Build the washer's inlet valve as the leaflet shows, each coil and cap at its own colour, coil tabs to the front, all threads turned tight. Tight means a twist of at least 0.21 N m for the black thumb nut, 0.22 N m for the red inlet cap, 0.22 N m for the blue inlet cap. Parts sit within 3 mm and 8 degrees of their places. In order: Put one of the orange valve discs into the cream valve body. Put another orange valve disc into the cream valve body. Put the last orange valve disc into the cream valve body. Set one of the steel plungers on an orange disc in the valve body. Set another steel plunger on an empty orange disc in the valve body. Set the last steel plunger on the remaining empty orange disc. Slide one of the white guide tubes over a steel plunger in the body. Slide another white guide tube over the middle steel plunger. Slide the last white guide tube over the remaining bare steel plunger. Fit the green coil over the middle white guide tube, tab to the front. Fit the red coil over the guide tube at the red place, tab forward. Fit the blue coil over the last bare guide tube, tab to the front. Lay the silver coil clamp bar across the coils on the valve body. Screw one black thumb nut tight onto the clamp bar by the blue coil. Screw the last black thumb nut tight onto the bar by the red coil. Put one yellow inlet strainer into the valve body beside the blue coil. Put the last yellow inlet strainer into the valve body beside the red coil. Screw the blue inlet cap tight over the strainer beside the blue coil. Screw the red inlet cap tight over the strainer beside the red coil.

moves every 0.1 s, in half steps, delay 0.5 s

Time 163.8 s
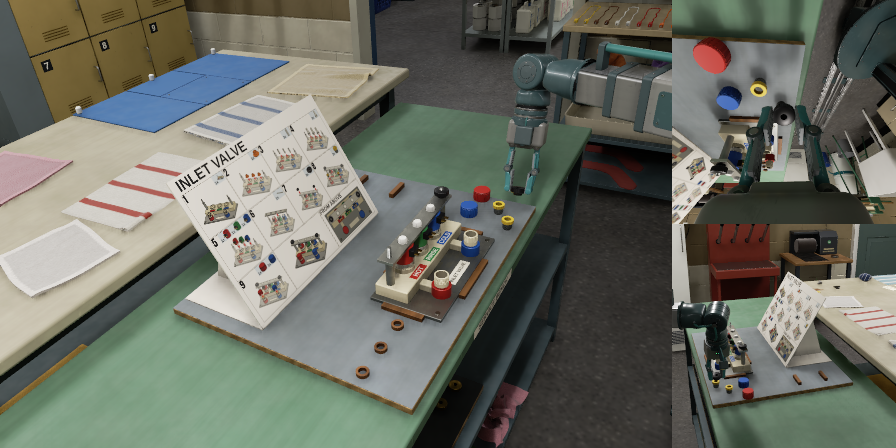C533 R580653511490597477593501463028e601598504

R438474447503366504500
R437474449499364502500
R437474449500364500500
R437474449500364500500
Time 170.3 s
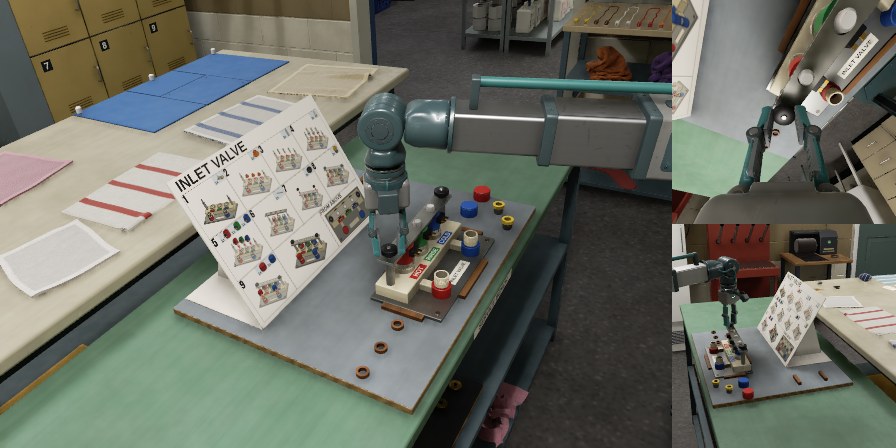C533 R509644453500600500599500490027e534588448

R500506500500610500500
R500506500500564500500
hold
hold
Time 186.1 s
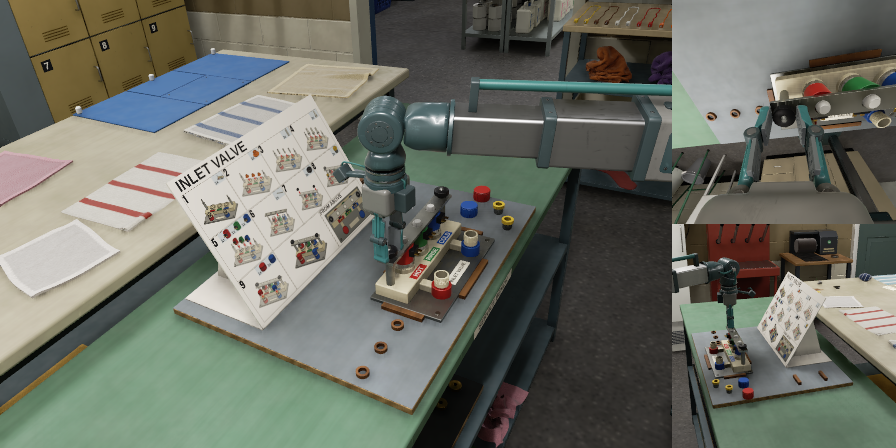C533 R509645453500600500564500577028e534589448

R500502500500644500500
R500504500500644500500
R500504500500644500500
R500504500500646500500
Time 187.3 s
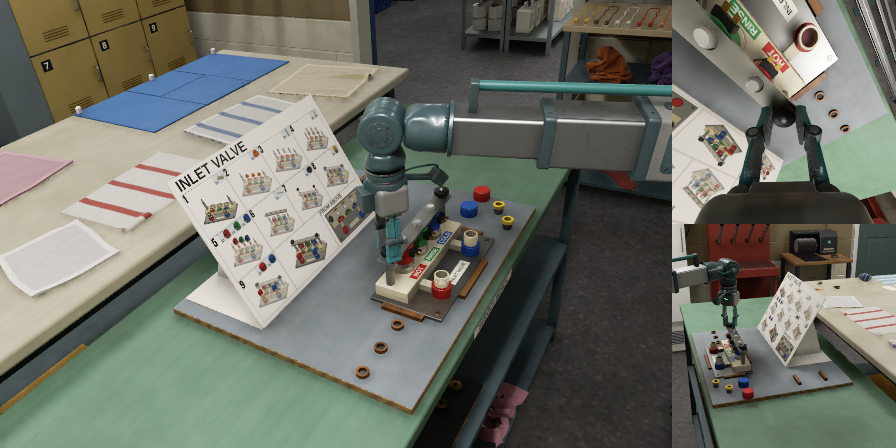C533 R509645453500600500523500403029e534590447

R500500500500504500510
R500500500500504500509
hold
R500500500
hold
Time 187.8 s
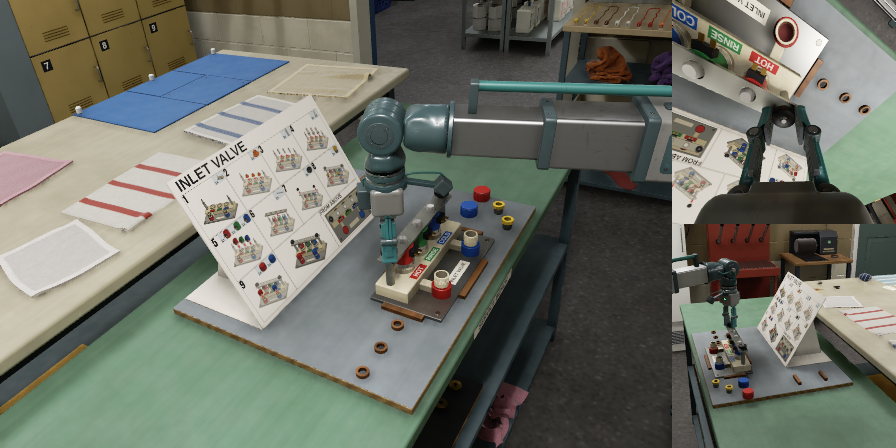C533 R509646453500600500499500400027e534590447

hold
hold
hold
R500476500500498500500
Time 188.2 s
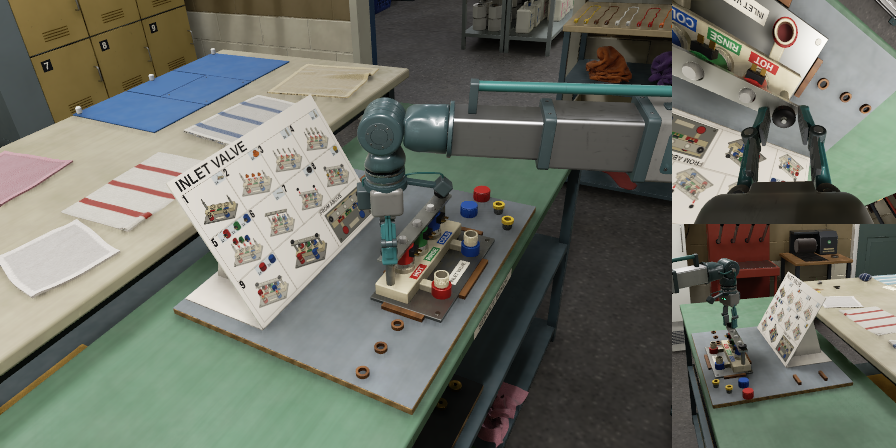C533 R509646453500600500497500400036e534590447

R502454501500496500503
R507436508500492500500
R519438520500484500500
R540454543500472500500
R564474566500456500500
R583488585500444500500
R596498595500436500500
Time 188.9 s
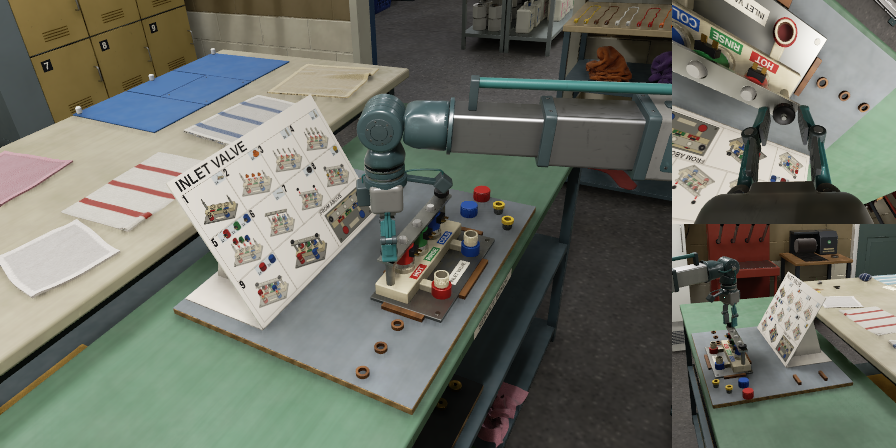C533 R509643453500600500498500400036e534587447

R600502599500434500500
R601502602500432500500
R599502601501432498500
R599502601501430498500
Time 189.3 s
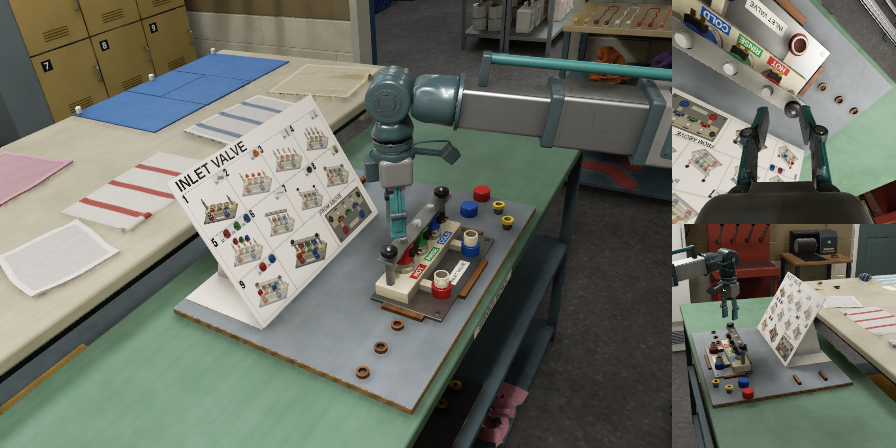C533 R514634458500600500512500401039e539580452

R599504601501430498500
R599508601500430500500
R596522599500430500500
R595536596500430500500
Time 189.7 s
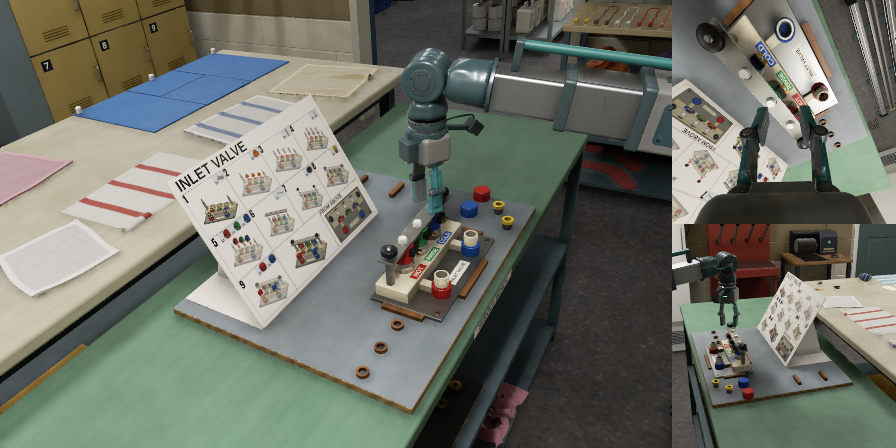C533 R530634474499600500546500411039e554580465

R592550594503432499500
R589558591503434499500
R581562584503444499500
R574562573501456498500
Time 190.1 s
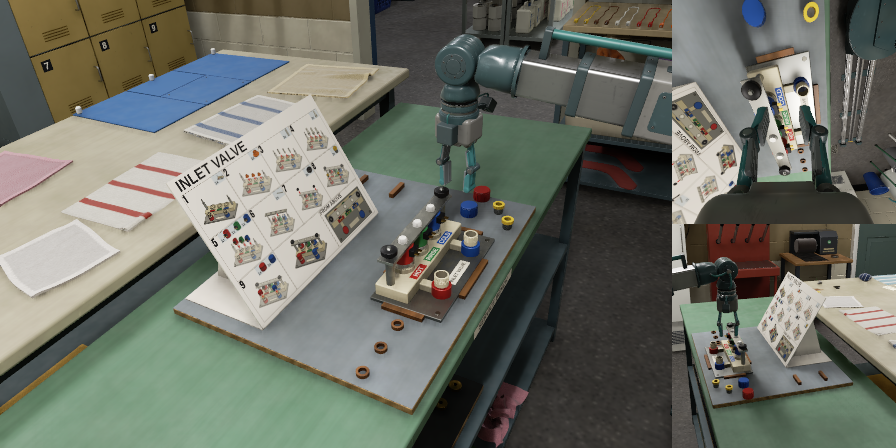C533 R547635490500600499577500436039e568581478

R554566555501474498500
R535566536500486500500
R517560519
R508546507
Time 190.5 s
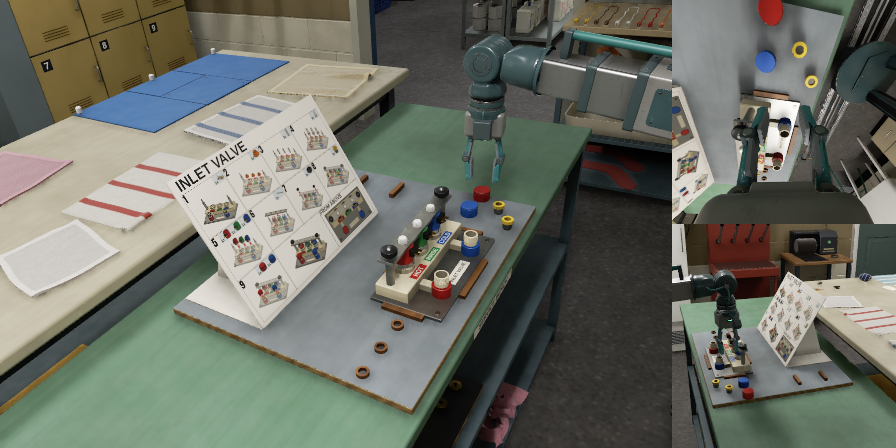C533 R562642506500600500595500469039e582587491

R502528501
hold
hold
hold
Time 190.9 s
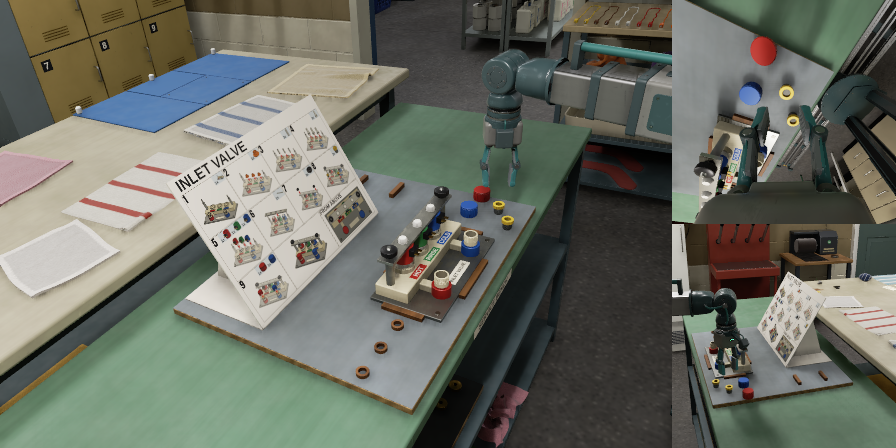C533 R572652516500600500599500488039e590596499

hold
R500518500
R498532499
R498538499
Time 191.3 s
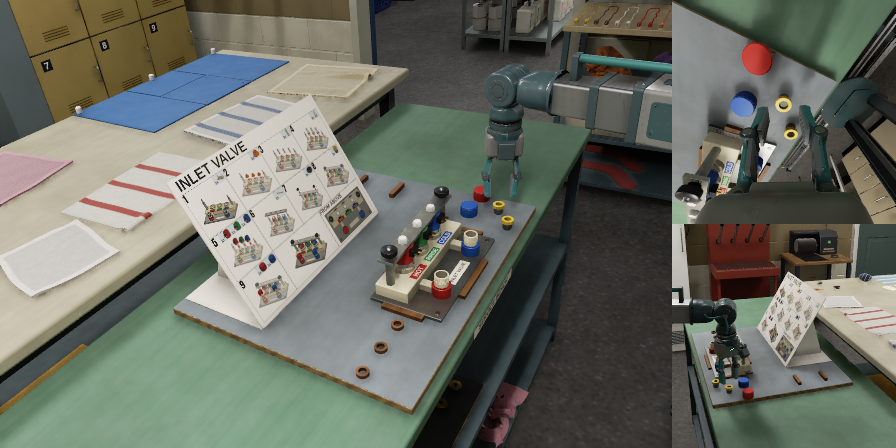C533 R573658517500600500599500489039e591601500

R498530499
R500520500
R500512500500500500480
R500508500
hold
